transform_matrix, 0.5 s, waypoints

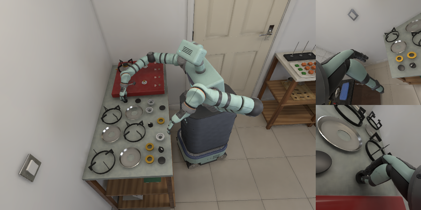R 646 -229 29, 0 0 -100, 67 74 0, 7, tips 13 27 104, 17 46 105, 4 47 105. L 400 427 385, 0 0 -100, -97 -25 0, 81, tips 13 10 103, 18 -89 104, 3 -90 105. Base. Camera 564 926 1118, -11 -67 -73, -96 26 -9
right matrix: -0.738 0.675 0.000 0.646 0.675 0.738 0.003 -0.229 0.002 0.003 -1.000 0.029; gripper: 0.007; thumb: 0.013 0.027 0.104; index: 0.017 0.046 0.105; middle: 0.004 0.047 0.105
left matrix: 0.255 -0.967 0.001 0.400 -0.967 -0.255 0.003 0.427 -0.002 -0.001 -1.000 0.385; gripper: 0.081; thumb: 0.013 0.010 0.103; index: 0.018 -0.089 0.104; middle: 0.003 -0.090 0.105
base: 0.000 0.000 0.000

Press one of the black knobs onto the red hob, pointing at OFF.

right matrix: -0.795 0.607 -0.002 0.631 0.607 0.795 0.001 -0.239 0.002 0.000 -1.000 0.105; gripper: 0.000; thumb: 0.014 0.043 0.099; index: 0.017 0.036 0.101; middle: 0.004 0.042 0.103
left matrix: 0.255 -0.967 0.001 0.400 -0.967 -0.255 0.004 0.427 -0.003 -0.002 -1.000 0.385
